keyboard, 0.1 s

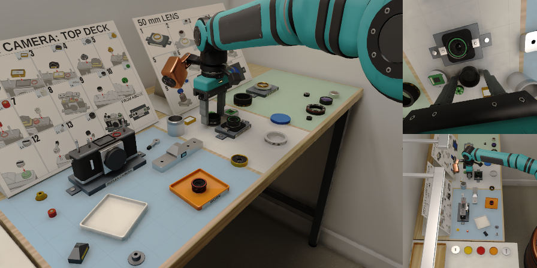R 30 395 802, 0 100 0, -65 0 -76, 60. Camera 419, 0 49 87, 100 1 0

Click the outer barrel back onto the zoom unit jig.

> x40
